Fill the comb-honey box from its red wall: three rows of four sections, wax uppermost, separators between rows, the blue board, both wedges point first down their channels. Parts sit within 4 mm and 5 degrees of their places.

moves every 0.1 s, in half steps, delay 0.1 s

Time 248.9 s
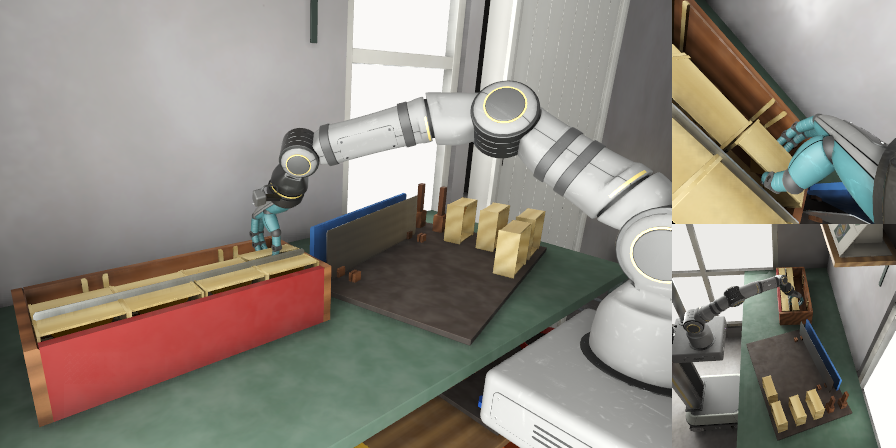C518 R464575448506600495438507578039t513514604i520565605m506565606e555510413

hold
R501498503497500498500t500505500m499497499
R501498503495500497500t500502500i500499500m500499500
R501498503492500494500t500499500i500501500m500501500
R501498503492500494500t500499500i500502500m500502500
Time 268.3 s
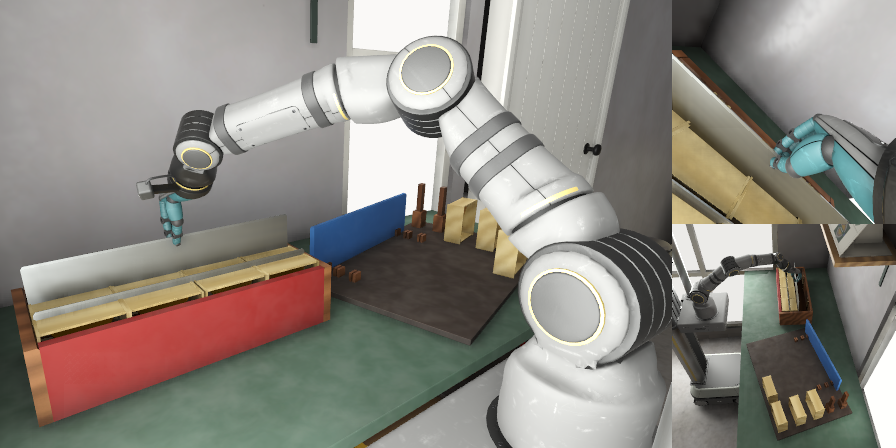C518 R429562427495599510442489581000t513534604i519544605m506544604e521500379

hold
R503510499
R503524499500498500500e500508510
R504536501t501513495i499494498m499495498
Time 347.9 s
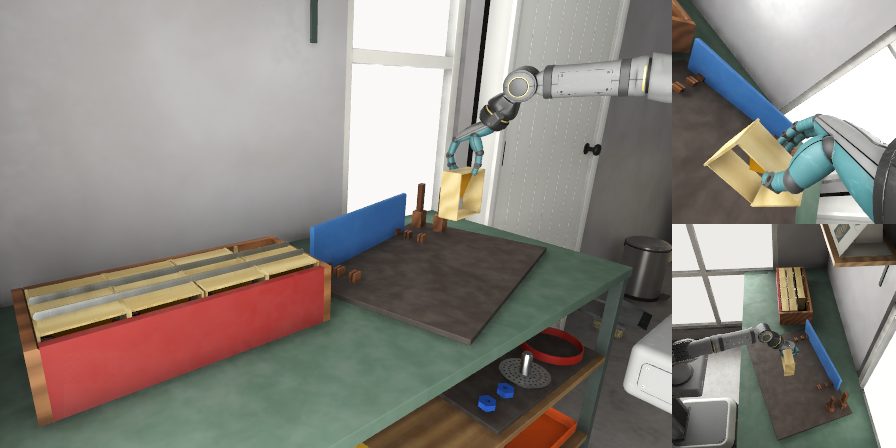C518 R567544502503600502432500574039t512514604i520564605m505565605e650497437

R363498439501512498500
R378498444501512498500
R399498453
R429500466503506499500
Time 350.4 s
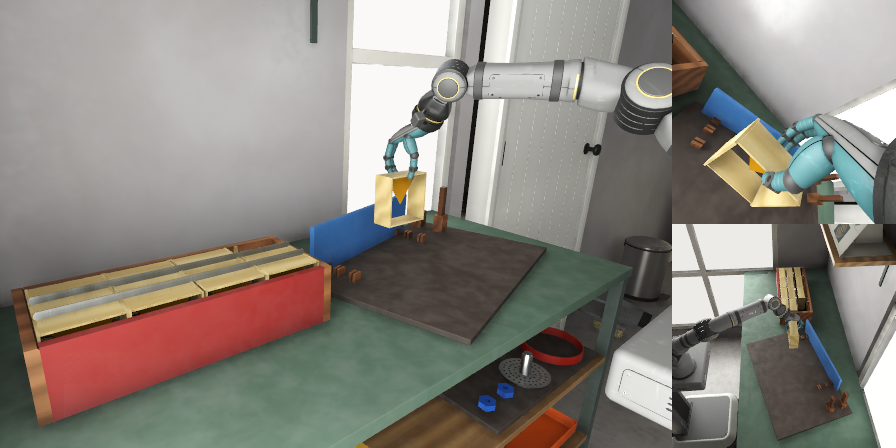C518 R529543485504600503439500579038t513514604i520564605m505565605e614502429

B519563503
B520566503
B521568503
B520568503
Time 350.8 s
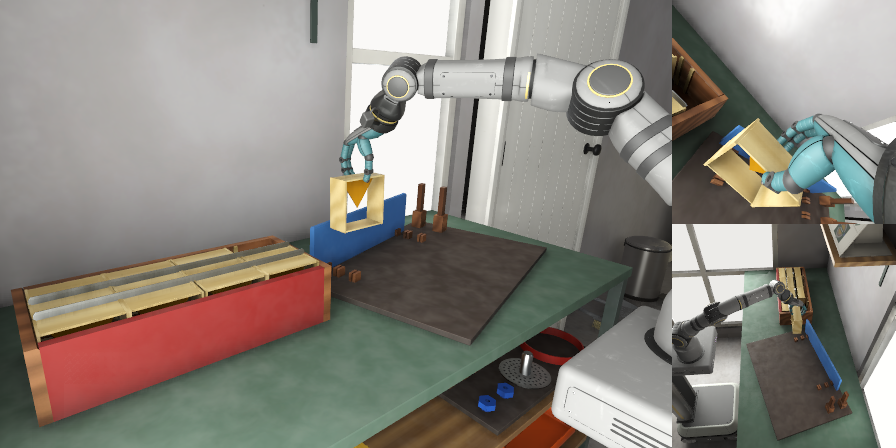C518 R503543475504600503438500579038t513514604i520564605m505565605e590502419

B520566503
B518562503
B517556502
B515548502
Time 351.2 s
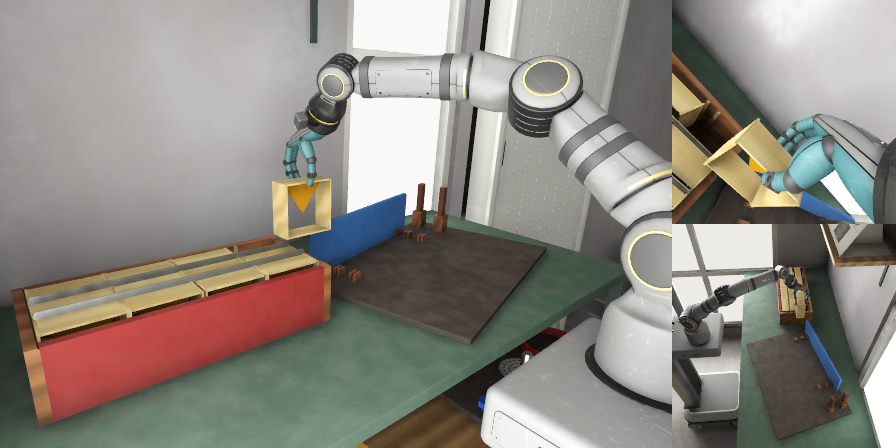C518 R476544463504600504438500578038t513514604i520564605m505565605e563502409

B512539502
B509529501
B505518500
hold
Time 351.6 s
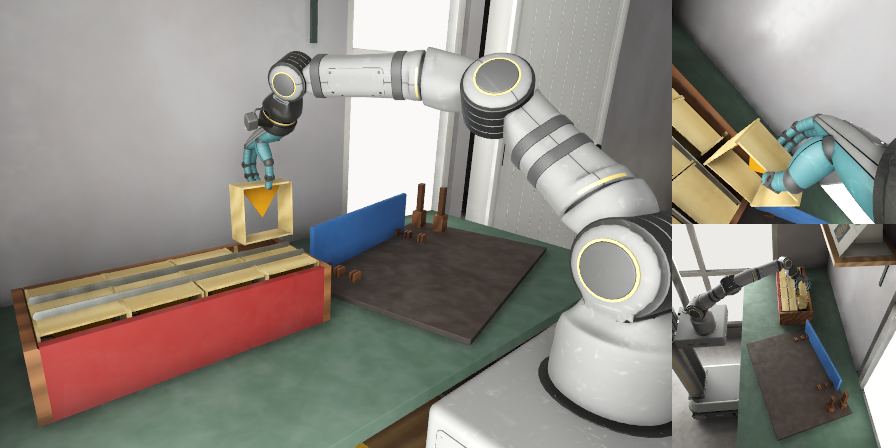C518 R459544456504600504437500578038t513514604i520564605m505565605e547502402

hold
hold
hold
hold
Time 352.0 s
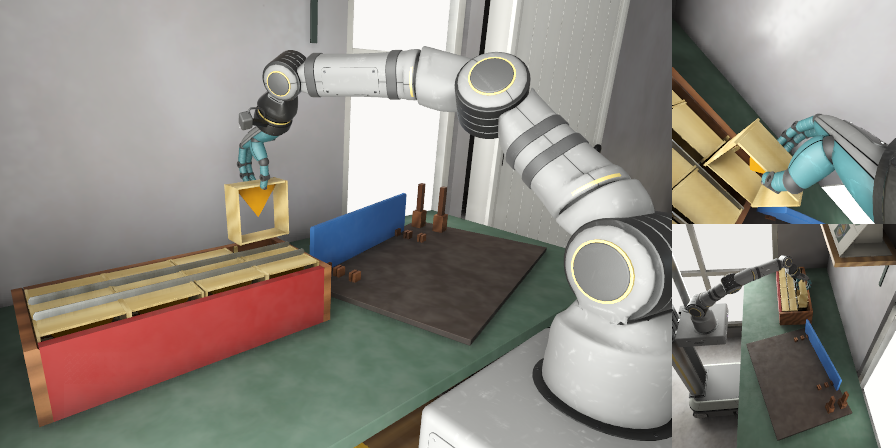C518 R458543456504600504437500578038t513514604i520564605m505565605e545502401

hold
hold
R496504507504502498500
R491510513507506497500
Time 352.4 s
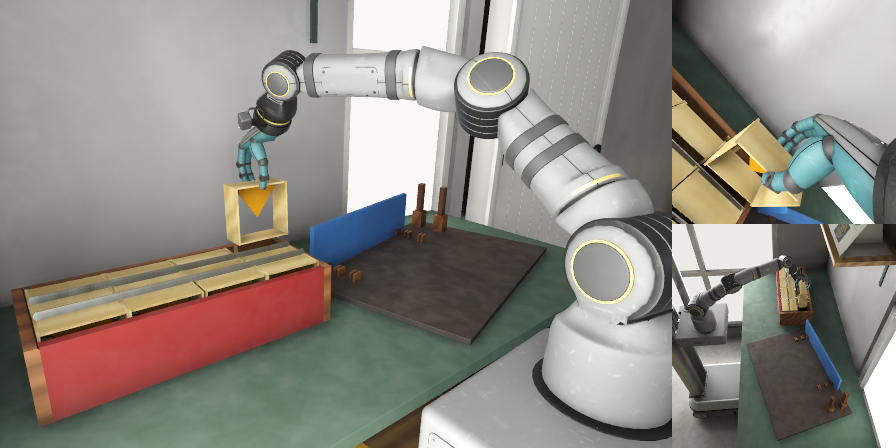C518 R458543456504600504437500578038t513514604i520564605m505565605e545502401

R491520513508506496500
R493528510
R496528502
R496528499
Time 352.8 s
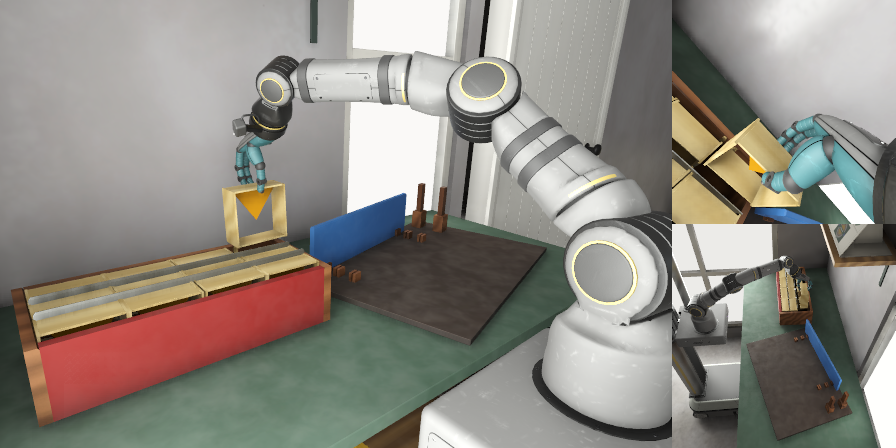C518 R456546458506600507439498580038t513514604i520564605m505565605e542504401

R493524496
R493522496499500502500
R498530499498500503500
R502540504496500502500
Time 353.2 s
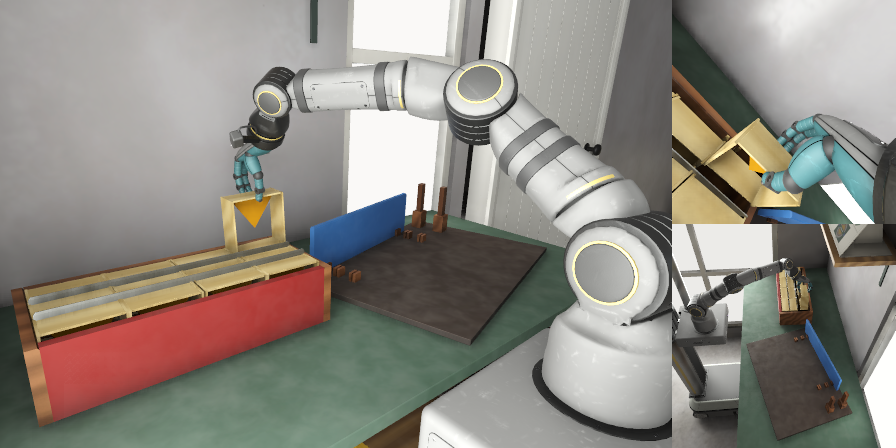C518 R455550457506600507439498580038t513514604i520564605m505565605e542504401

R503558509492500502500
R504574512488500499500
R504582512487500498500
R503584509487500498500
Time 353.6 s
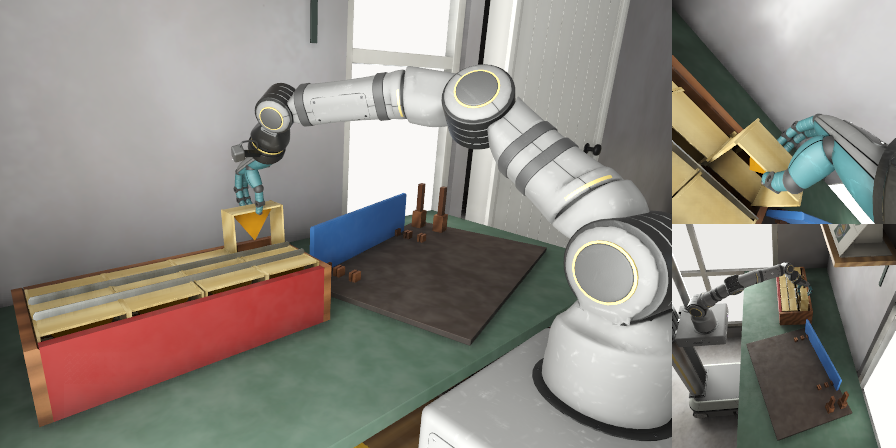C518 R455557458506600504439500580038t513514604i520564605m505565605e542506403

R504576505489500498500
R504568501
R503556499
R503542499498500499500
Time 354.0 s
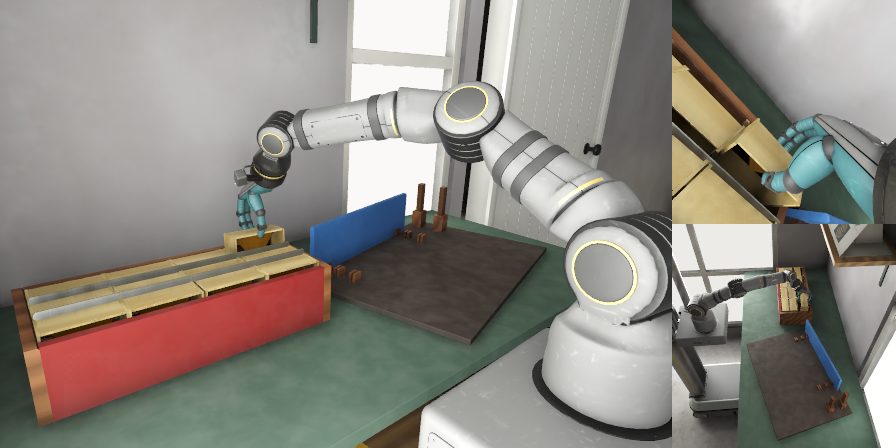C518 R456570459507600498440506579038t513514604i520564605m505565605e541511406

R503528499
hold
hold
hold
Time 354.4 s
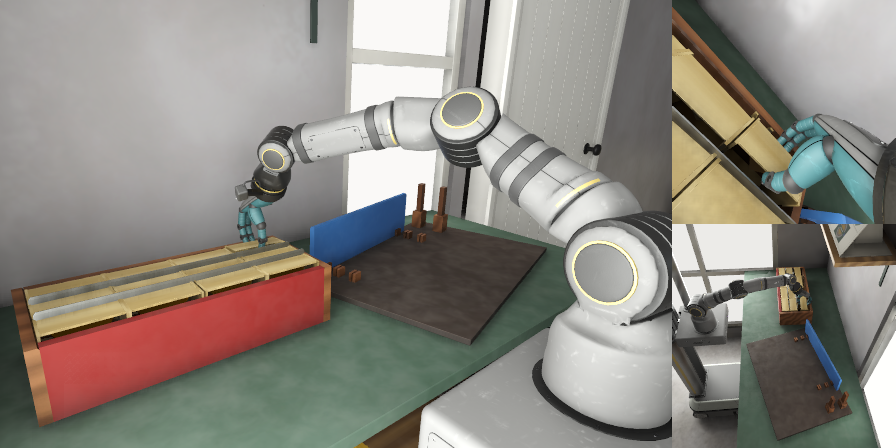C518 R456575458507600497440507579038t513514604i520564605m505565605e540512406

hold
R500498500498500499500t501505500i499497500
R500498500495500497500t500502500i500499500m500499500
R499498502493500496500t500499500i500501500m500501500
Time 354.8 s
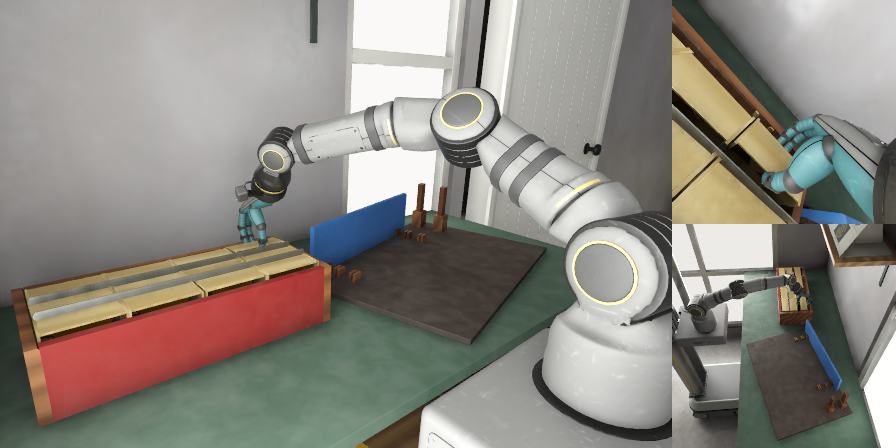C518 R456575458508600497440507579039t513513604i520565605m505565605e540513406

R499498502492500494500t500499500i500501500m500502500
R501496503492500494500t500498500i500502500m500502500
R501492503493500496500t500499500
R501488503
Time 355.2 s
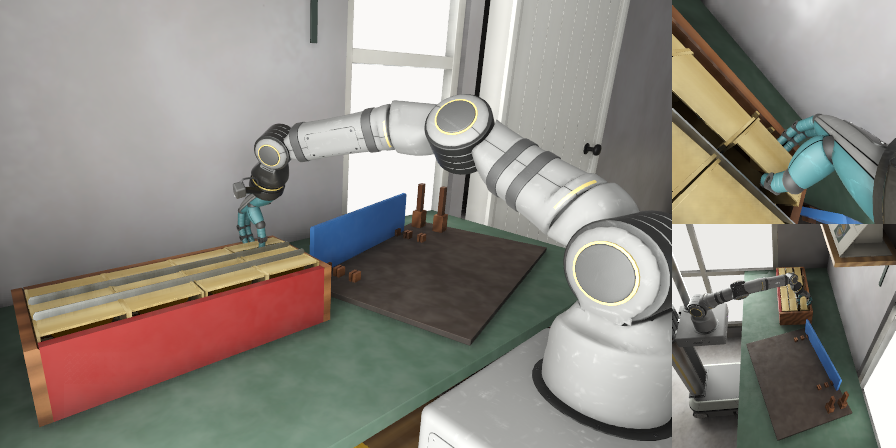C518 R456575458510599493440512579043t513512604i520566605m505567605e538515406

R501484503
R500476500
R502472501
R502464504500498500500
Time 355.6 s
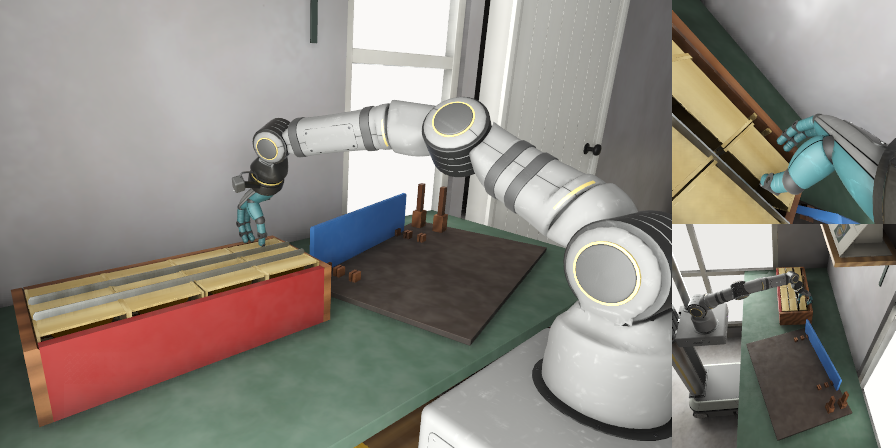C518 R456573459511599492440514579043t513511604i520567605m505567605e537516406

R505462511502496501500
R508470524504490505500e515500510
R515480539506484509500e525504520
R520490559508476513500
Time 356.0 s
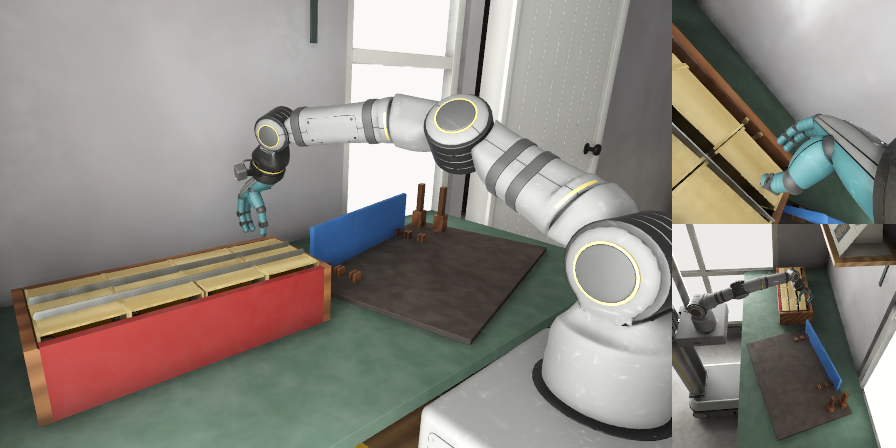C518 R456568460511599493438512577043t513511604i520567605m505567605e538515406

R527496574510470517500
R529496582511468519500
R529498582511468519500
R524498572510472517500
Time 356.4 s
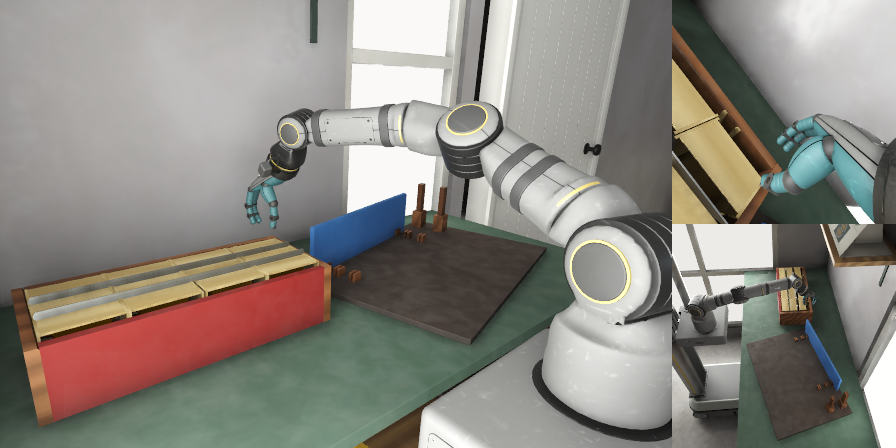C518 R460567471503600499426503568043t513511604i520567605m505567605e543517410

R520500557508478513500
R513500538506486509500
R508500520
hold
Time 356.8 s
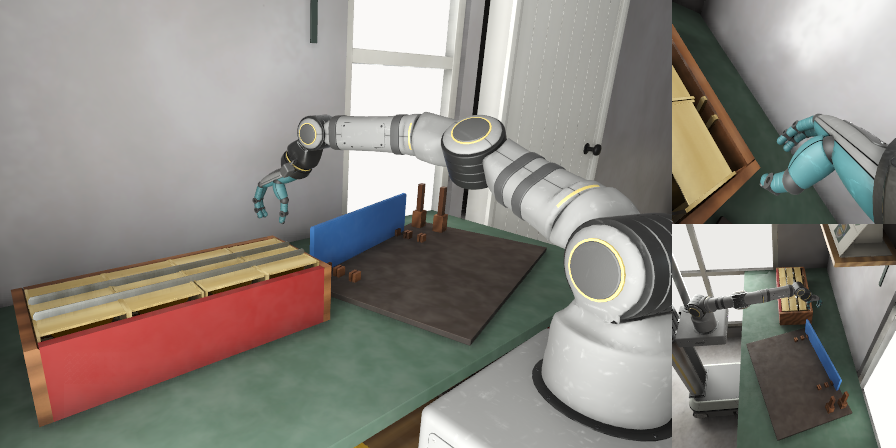C518 R462567479496600503419495559043t513511604i520567605m505567605e546522414

hold
hold
hold
B500497500
B500488500
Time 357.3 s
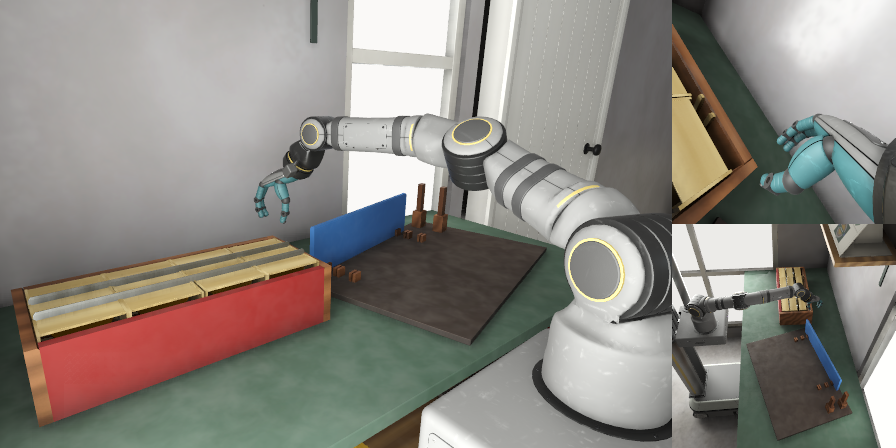C518 R462567480496600503419495558043t513511604i520567605m505567605e547522414

B500475500
B501461499
B501450499
B501441499
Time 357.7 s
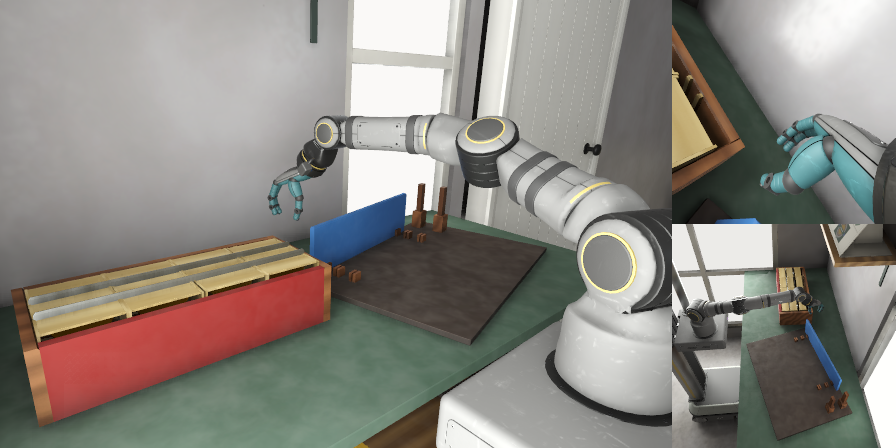C518 R471567487496600503419495558043t513511604i520567605m505567605e554522420

B501436499
B501433498
B501433498
B502435499
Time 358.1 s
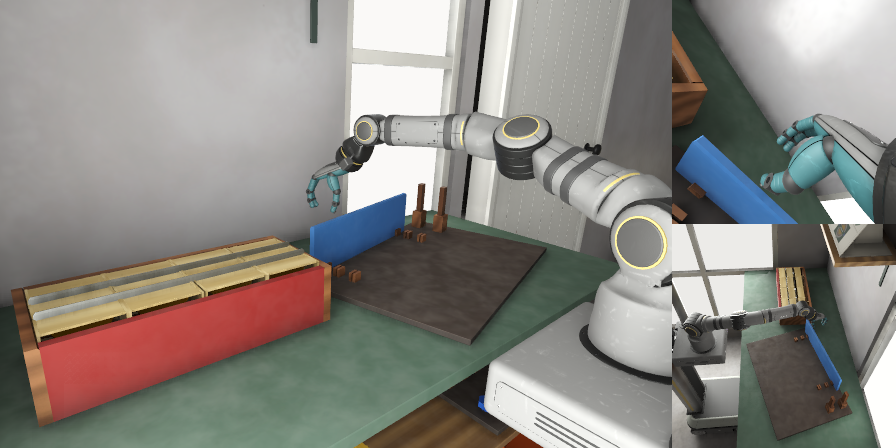C518 R492567505496600503419495559043t513511604i520567605m505567605e573522437

B502441499
B501451499
B500462499
B500475500
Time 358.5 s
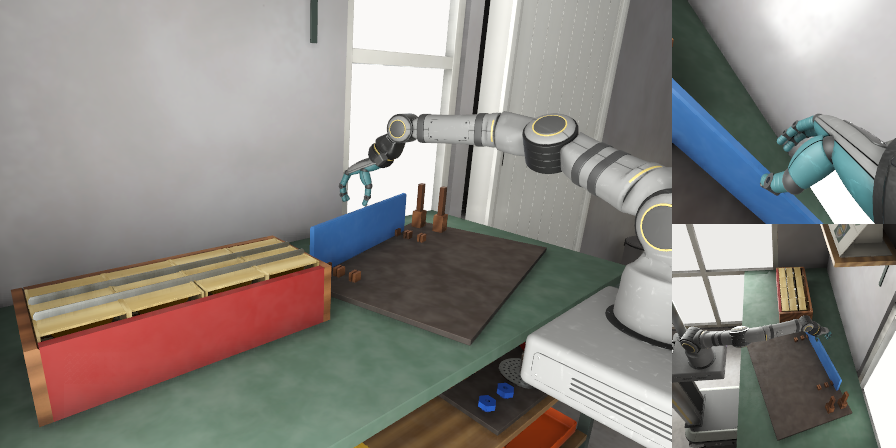C518 R511567521495600503419495559043t513511604i520567605m505567605e595522455

B500488500
hold
hold
hold
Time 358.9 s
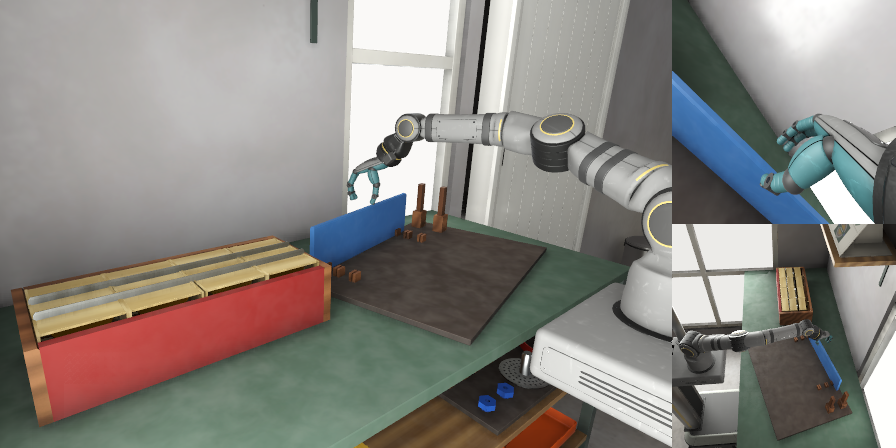C518 R513567523496600503419495559043t513511604i520567605m505567605e597522457

hold
R510510510t500503500i500498500m500498500
R517520514t500505500i500495500m500495500
R519530515500502500500t500505500m500495500
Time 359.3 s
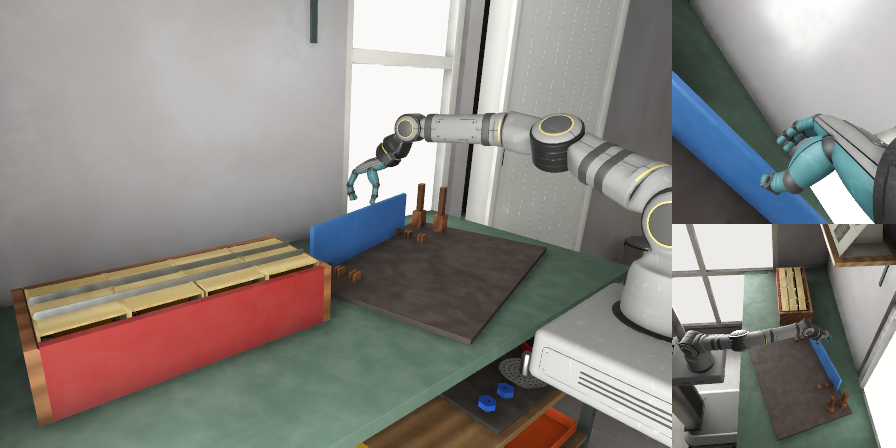C518 R514568523496600503419495559041t513513604i520566605m505566605e597522456

R512534511t500501500i500498500m500498500
R507536504t500504500i500498500m500498500
R503534502t500501500m500498500
R502524501t500503500
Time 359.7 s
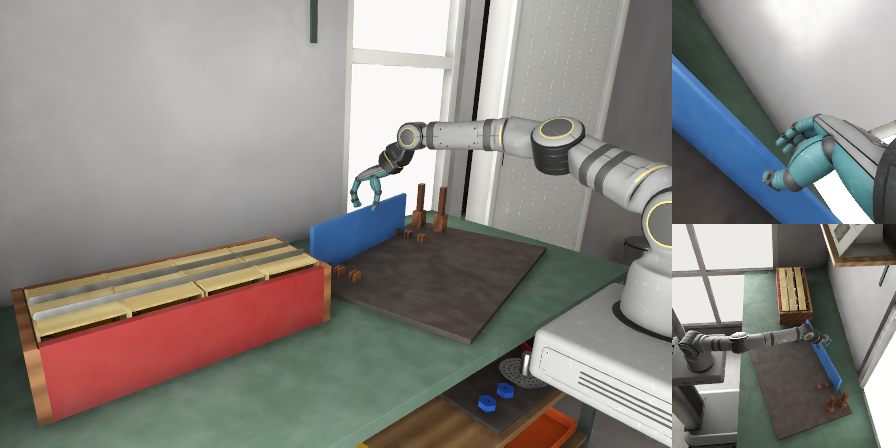C518 R515573525496600503420495559033t513517604i520562605m505562605e598524458

R502514501t500509499i499495500m500495499
Rt500502500i500499500m500499500
Rt500499500m500501500
hold
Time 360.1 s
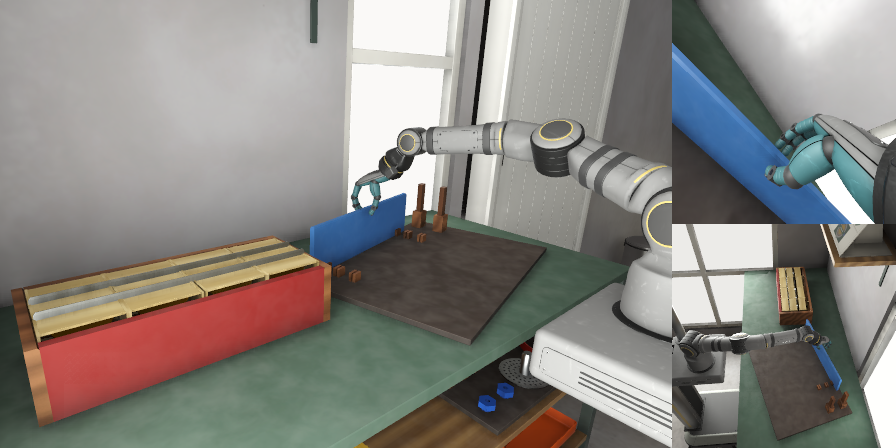C518 R516575525496600503420495559025t513521604i520559605m505559605e599525458

hold
Rt500502500i500498500m500497500
Rt500504500i500496500m500495500
Rt500504500i500496500m500495500
Rt500504500i500496500m500495500
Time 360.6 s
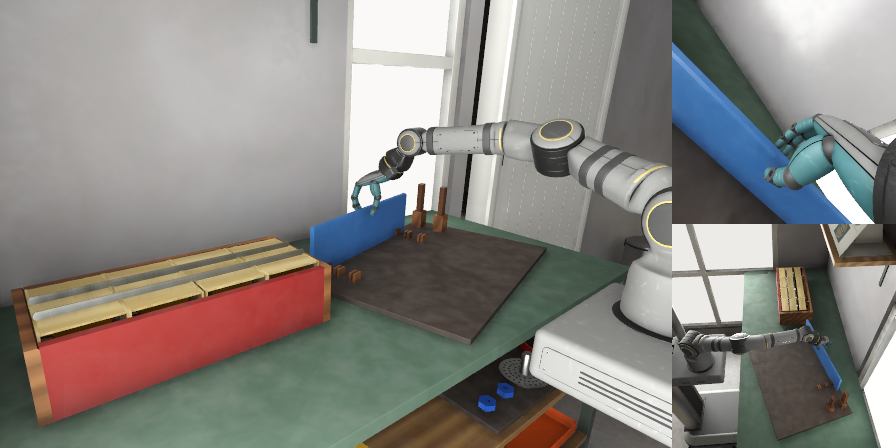C518 R516575525496600503420495559025t513520604i520558605m505558605e599525458

Rt500504500i500496500m500495500
Ri500496500m500495500
Rt500504500i500495500m500495500
Rt500504500i500495500m500495500
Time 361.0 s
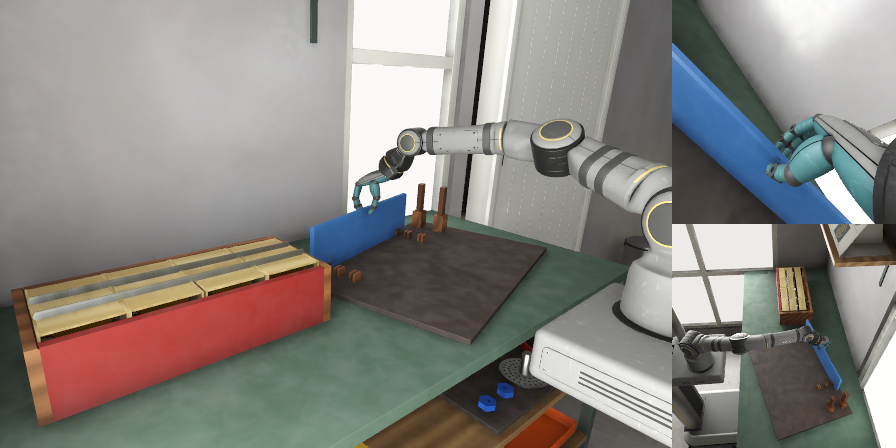C518 R516575525496600503420495559015t513525604i520554605m505552605e599525458

Rt499504500i500495500m500495500
Rt499499500i500495500m500500499
Rt500501500i500498500m500498499
Rt501508498i499498499m500496498
